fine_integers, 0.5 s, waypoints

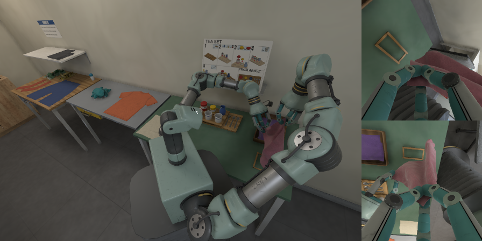R 503 10 386, -6 6 -100, -96 -29 3, 0, tips 0 -4 148, 8 3 148, -4 8 148. L 539 123 221, 7 -67 -74, 56 -59 59, 0, tips 0 5 148, 6 -3 148, -9 -7 149. Base. Camera -11 -360 892, 15 74 -66, 95 -30 -13
50312,1029,38567,-25108,18558,1265,0,0,-397,14811,758,303,14827,-442,818,14754,53914,12334,22087,22928,7305,-1976,0,0,523,14840,566,-346,14778,-877,-691,14924,0,0,0

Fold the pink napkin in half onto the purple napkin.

50934,2161,37496,-24041,18412,385,643,0,1080,13954,-1056,-642,13674,885,-528,13646,57640,16619,25317,25854,7237,-980,788,0,-1025,13949,-1067,675,13607,1095,638,13631,7,-4,-2
